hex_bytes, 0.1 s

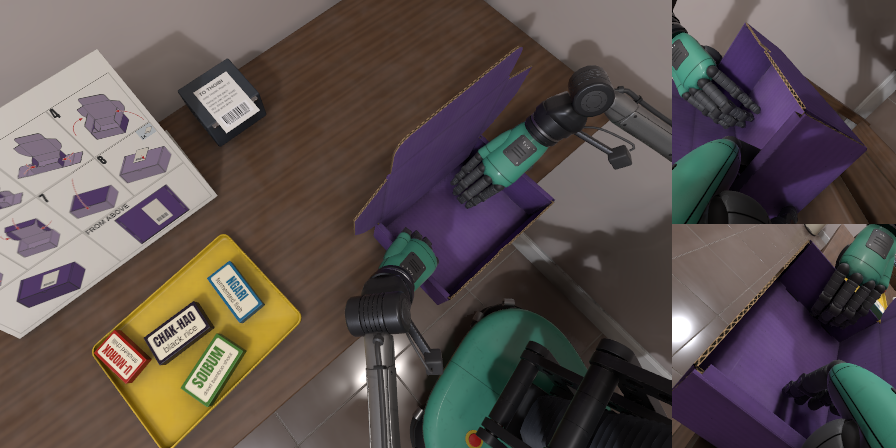R 263 670 291, -5 99 13, -77 5 -64, 91, tips 17 -5 124, 21 100 126, 4 102 126, -12 103 122, -28 101 104. L 92 669 133, -16 97 20, -76 0 -65, 13, tips 16 -47 120, 21 -75 125, 5 -75 125, -12 -74 122, -27 -82 109. Base. Camera 1449, -3 95 31, 100 3 0

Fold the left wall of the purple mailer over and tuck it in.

8008008008008008000A48008008008008008008008008008008008008008008007FE80E800807800800FFF80080080080580F8028008008007FF8127FC800800800800800800
